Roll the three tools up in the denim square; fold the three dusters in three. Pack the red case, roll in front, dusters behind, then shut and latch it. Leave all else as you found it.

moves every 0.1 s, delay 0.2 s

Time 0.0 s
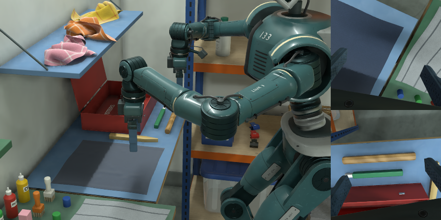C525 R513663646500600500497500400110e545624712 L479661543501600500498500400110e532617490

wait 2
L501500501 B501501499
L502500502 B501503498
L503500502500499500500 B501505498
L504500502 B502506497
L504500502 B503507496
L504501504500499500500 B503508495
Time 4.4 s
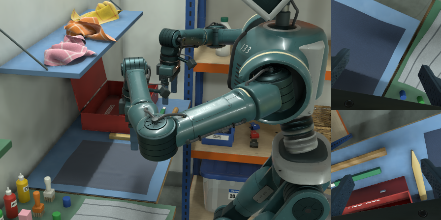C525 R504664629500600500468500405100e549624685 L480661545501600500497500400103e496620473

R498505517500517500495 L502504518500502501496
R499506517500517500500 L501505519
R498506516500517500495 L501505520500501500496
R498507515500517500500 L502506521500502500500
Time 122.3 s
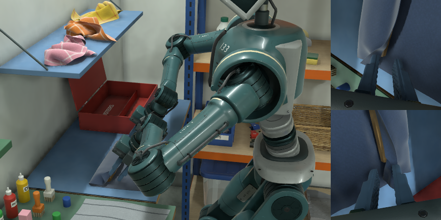C525 R471694601446583510418445515021e514628666 L463694547446583510582555485021e493639467

R518496497498500490500 L518496496498500491500
R522500495497500487500 L522500496497500487500
R525502495497500485500 L525502495497500485500
R527502495498500485500 L527502495497500485500
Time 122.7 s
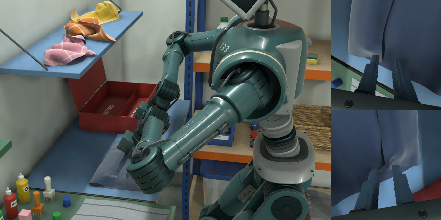C525 R478691599457590508412456516021e514626667 L470691546457590508588544484021e493637467

R526501495498500485500 L526502494497500485500
R524501496497500485500e500497501 L524502495497500485500
R520502497498500488500 L520502496497500488500
R516503497499500491500 L516503497498500491500
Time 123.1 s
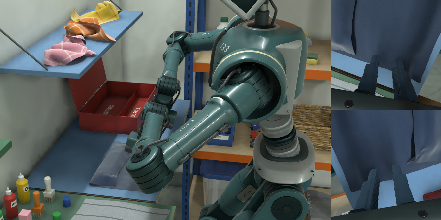C525 R489692597478597504404478517021e514626668 L481692544478598504596522482021e492637466

R515505497498500492500 L514505497499499492500
R513506497498501493500 L513506497499499493500
R511507498499500493500 L511507498498500493500
R509507498499500493500 L509507499498500493500
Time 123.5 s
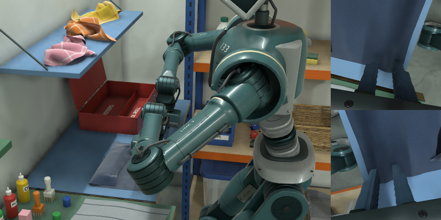C525 R497694596492600501402492518021e514626668 L489694542492600502598508483021e493637467

R505504499499500495500 L505504499499500495500
L502501500
R500500500
hold
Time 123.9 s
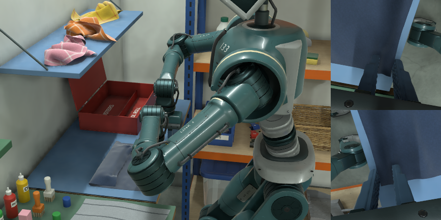C525 R500696595500600500402500518021e515628667 L492696542501600499598499482021e493638467

L500501500
R500504500 L500504500
R501507500 L500507500
R501508500 L500507500
R500507500 L500507500
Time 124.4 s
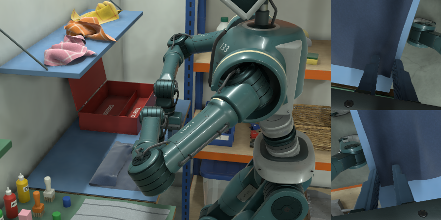C525 R500697595500600500402500518021e515628667 L492697542501600499598499482021e493639467

R500505500 L501506500
R500504500 L501504500
R500503500 L500503500
R500502500
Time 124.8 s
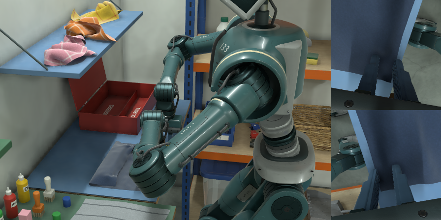C525 R500700595500600500402500518021e515630667 L492700542501600499598499482021e494640467

R500502500 L500502500
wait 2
R500502500500500500490 L500502500500500500490
R500502500500500500490 L500502500500500500490
R500502500500500500492 L500502500500500500490
R500502500500500500495
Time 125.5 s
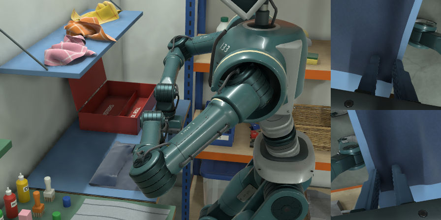C525 R500700595500600500402500518016e515630667 L492700542501600500598499482021e494640467

hold
L499503499500500500491
L499503499500500500494
hold
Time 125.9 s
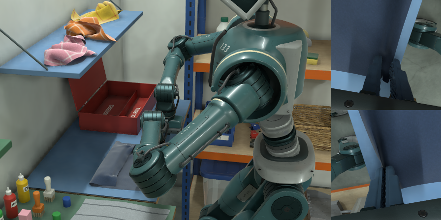C525 R500700595500600500402500518003e515630667 L492700542501600500598499482011e494640467

hold
hold
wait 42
R498496501500500499500 L499496499
R497489501 L497489500500500499500
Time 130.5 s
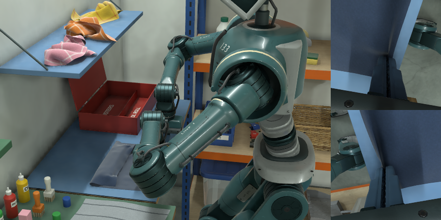C525 R500700595500600500402500518003e515630667 L492700542501600500598499482002e494640467

R495485502500500499495 L495485501500500499500
R493485502 L493485501
R489485502500500499500 L489485502499500499500
R486485503500500498500 L486485502499500498500
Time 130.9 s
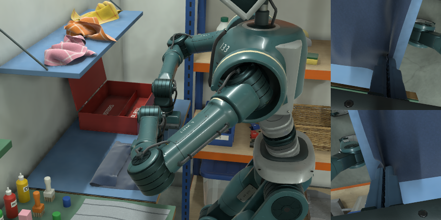C525 R498694596501600500402501518001e514627668 L490694542501600500598499482002e492638467

R482485504 L482485504
R479486504500500499500 L479486504500500498500
R477489504500500498500 L476489504
R476492505500500498500 L476492504499500499500
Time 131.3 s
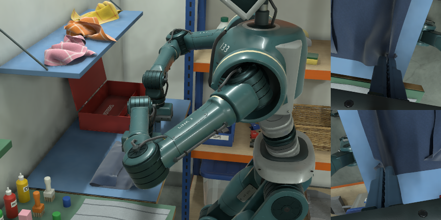C525 R490688597503600499402503518001e513623667 L482688544504600499598496482002e489634470

R476496505 L476495504499500499500
R476498505500500499500 L476497504500500498500
R475498505499500498500 L476499505
R475498505 L475499505499500499500
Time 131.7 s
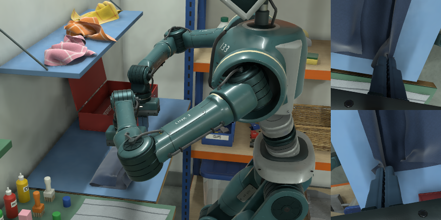C525 R481685599506600499402506518001e511622666 L473685545506600499598494482002e487633472

R475499504500500499500 L474498505499500499500
R474500505500500498500 L474499504500500499500
R475500505 L475500504500500499500
R475500505500500499500 L474500505499500499500
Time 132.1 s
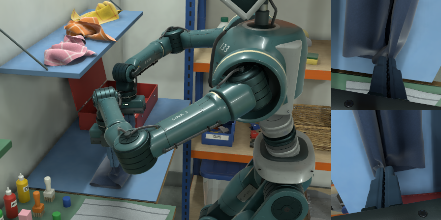C525 R470685601509600498402509518001e509621663 L462685548509600498598491482002e484631478

R475501505500500498500 L474501505499500498500
R474502505 L474503505
R473505505500500499500 L474504504500500499500
R474507505500500498500 L474506504499500498500
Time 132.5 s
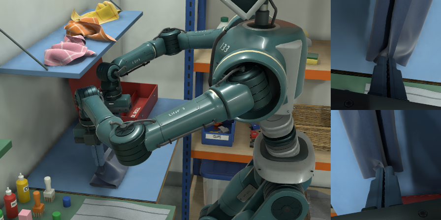C525 R459685603512599498402512518001e505621657 L450685550512599498598487482002e481630484

R477508504500500498500 L477508504499500498500
R479508504500500498500 L480508504500500499500
R482508504 L482507503500500499500
R485508503500500499500 L484508503
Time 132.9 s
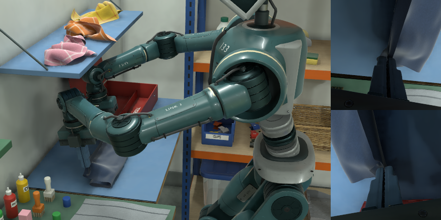C525 R447688605516599497403516518001e500622646 L439688552516599497597484482002e478629495

R488509502 L488509502499500500500
R492510501500500500500 L492510501499500499500
R496509501500500499500 L495509501
R498508501500500498500 L499509500500500498500
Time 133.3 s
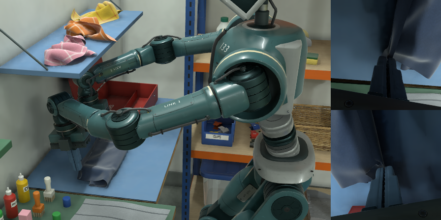C525 R442692606517598497403517518001e499623640 L434692553517598497597482482002e477629501

R500508500500500498500 L500509500500500498500
R500508500500500498500 L500508500499500498500
R500505500
L500501500
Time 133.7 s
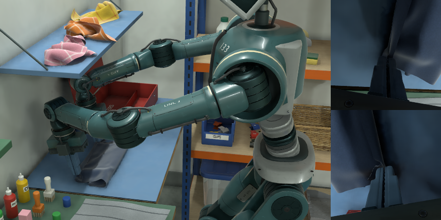C525 R441695606520598497404520518001e498625635 L433696553520598496596479482002e477630505

hold
hold
hold
hold
R500500500
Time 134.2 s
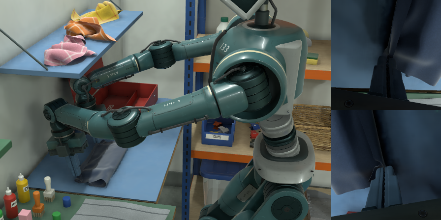C525 R441696606520598497404521518001e498625634 L433696553521598496596479482002e477631506

hold
hold
hold
hold
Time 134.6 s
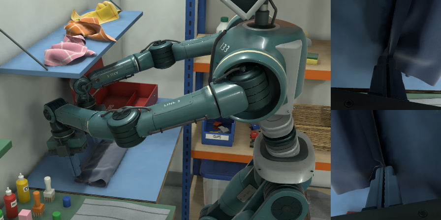C525 R441696606520598497404521518001e498625634 L433696553521598496596479483002e477631506

hold
hold
hold
hold
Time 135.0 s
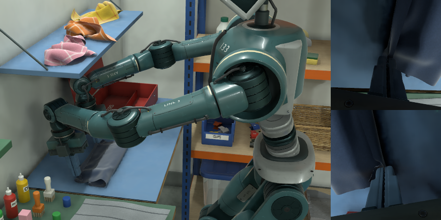C525 R441696606520598497404521518001e498625634 L433696553521598496596479483002e477631506

hold
hold
hold
R500500500499500500510 L500500500500500500509
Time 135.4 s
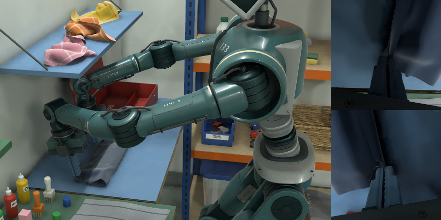C525 R441696606520598497404521518001e498625634 L433696553521598496596479483002e477630506

hold
R500500500500500500500
hold
R499500500500500500511 L500500500500500500511
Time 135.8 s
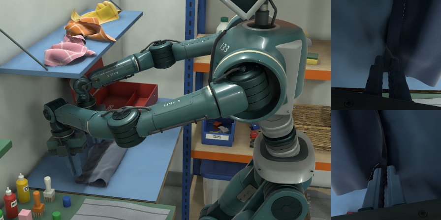C525 R441696606520598496404521518011e498625634 L433696553521598496596479483011e477630506

hold
L499500500
R500500500
R499499500500500500504 L499499500500500500504
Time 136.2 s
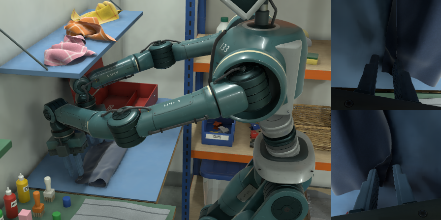C525 R441696606520598496404521518022e498625634 L433696553521598496596479483022e477630506

R498495500501500501500 L499495500500500501500
R497489500501500502504 L497490500501500502504
R497486501500500502500 L496486500501500502500
R498485501500500502510 L498485499501500503503
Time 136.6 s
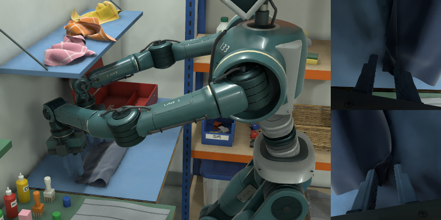C525 R440695606520598496404520518026e498625634 L432695553520598496596479483026e477630506

R500488499501500504500 L502487495501500504500
R503491495501500505511 L508490490501500505500
R507494492501500505500 L515492485501500505500
R510494489501500506511 L522493480501500505505
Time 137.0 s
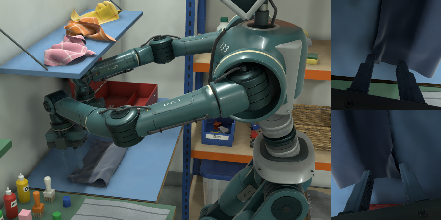C525 R439689606515599497403515518040e498622638 L432689552515599497597484482033e477628501

R512494486501500506500 L527494477501500505500
R512495485501500505512 L530494475501500505500
R511497484501500505500 L530494475501500505500
R510498483500500505505 L529495477501500504500
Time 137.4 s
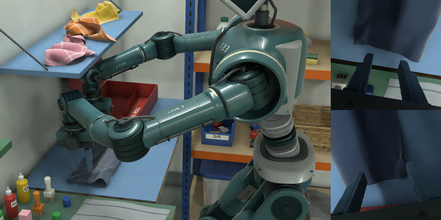C525 R443687601506600499402506518060e500620645 L441686544506600499598493482038e480628483

R509500483 L528496478
R508501483500500500504 L528496479500500500503
R507501480 L529496480
R507501478500500500503 L530495480
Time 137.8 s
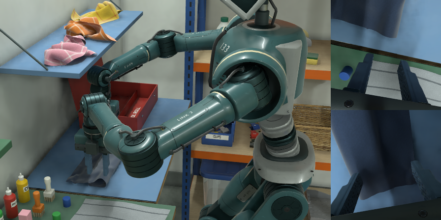C525 R448686594500600500402500518073e500620647 L454683533500600500598500482038e488627467

R507501476 L530496480
R506502475500500500504 L531497480
R505503474 L532497479
R504503476 L530497481
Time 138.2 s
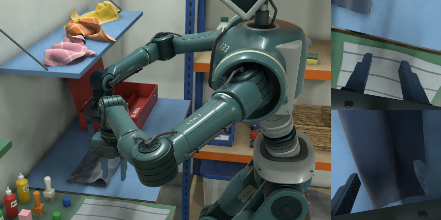C525 R451686584500600500402500518080e499621641 L467681525499600500598501482041e496625455

R502502485 L518499490
L505500498
hold
hold
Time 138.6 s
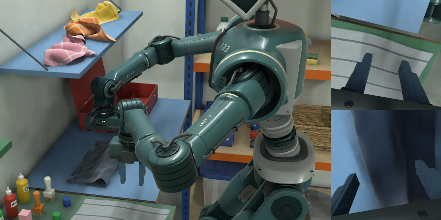C525 R453687575500600500402500518084e497622634 L479680517499600500598501482041e505622447

R501505500
R501511500
R501515500
R501514499
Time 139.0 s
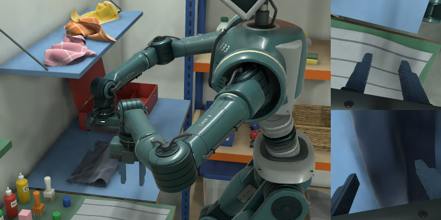C525 R453688575500600500402500518084e497622634 L479680517500600500598500482041e504622447

R501514499
R501514500
R501514500
R501512499
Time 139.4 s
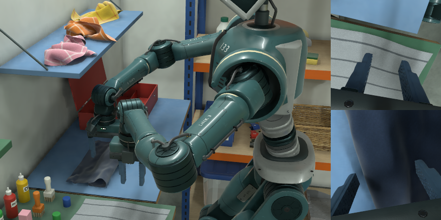C525 R453695575500600500402500518084e498626633 L479680518500600500598500482041e504622447

R501508499
hold
hold
hold
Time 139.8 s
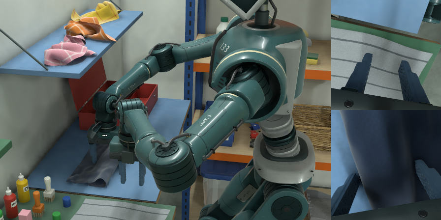C525 R454700575500600500402500518084e498628632 L479680518500600500598500482041e504622447

R500500501500500500496
hold
R500500500500500500496
hold
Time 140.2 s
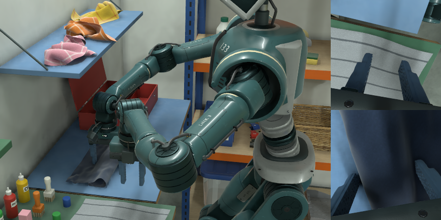C525 R454700575500600500402500518080e498628632 L479680518500600500598500482041e504622447

R500499500500500500496
hold
R500500500500500500496
hold
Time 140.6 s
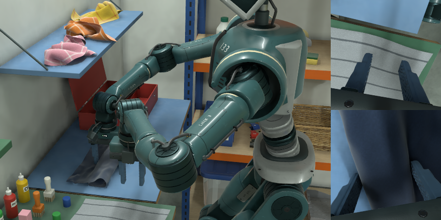C525 R454700575500600500402500518072e498628633 L479680518500600500598500482041e504622447

R500500500500500500496
R500500500
R500500500500500500496
hold
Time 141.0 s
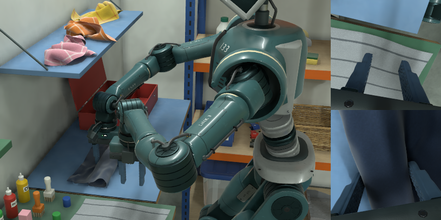C525 R454700575500600500402500518065e498628633 L479680518500600500598500482041e504622447

R500500500500500500496
hold
R500500500500500500496
hold
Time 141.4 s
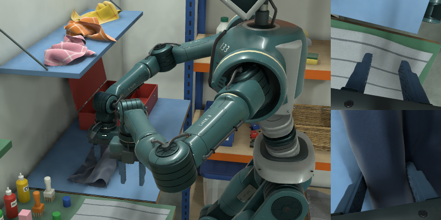C525 R454699575500600500402500518057e498628633 L479680518500600500598500482041e504622447

R500500500500500500496
hold
R500501500500500500496
R500501500500500500496
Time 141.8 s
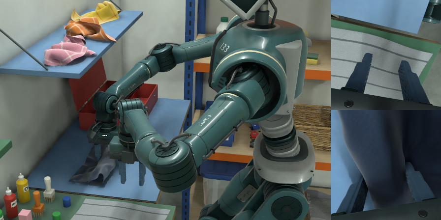C525 R454699575500600500402500518053e498628633 L479680518500600500598500482041e504622447

hold
R500500500500500499496
hold
R500500500500500500496
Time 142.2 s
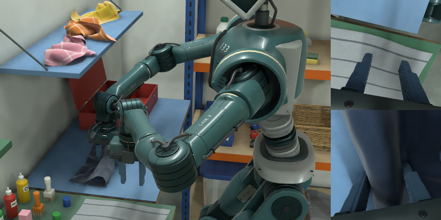C525 R454700575499600500402499518046e498628633 L479680518500600500598500482041e504622447

hold
R500500500500500500496
R500500500
hold
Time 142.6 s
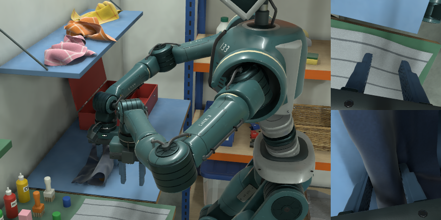C525 R454700575500600500402500518040e498628632 L479680518500600500598500482041e504622447

R501501500500500500505
R500501500
hold
hold
hold
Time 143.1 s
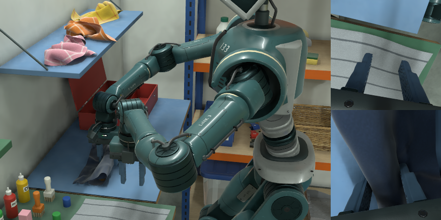C525 R454699575500600500402500518039e498628632 L479680518500600500598500482041e504622447

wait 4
R501498500500500500504
R502495500
R502494500
R501493499
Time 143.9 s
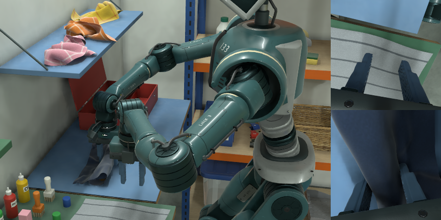C525 R454699575500600500402500518039e498627633 L479680518500600500598500482041e504622447

R501492499
R502493500
R501495500
hold
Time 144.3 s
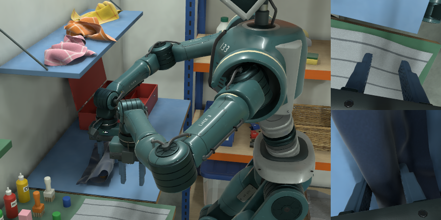C525 R455696575500600500402500518039e498626633 L479680518500600500598500482041e504622447

hold
hold
hold
R508490500
R515481501500501500500
